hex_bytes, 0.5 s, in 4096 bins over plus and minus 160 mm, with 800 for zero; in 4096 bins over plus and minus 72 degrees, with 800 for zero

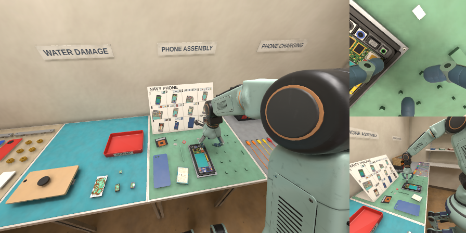R 198 537 414, 10 99 4, 92 -11 38, 53, tips 0 -43 145, 26 15 133, -26 15 134. Base. Camera 576, 0 64 77, 100 0 0

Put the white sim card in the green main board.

7FF6F980C7C780481CD798008A47AB78F7C18028777BD802800800800
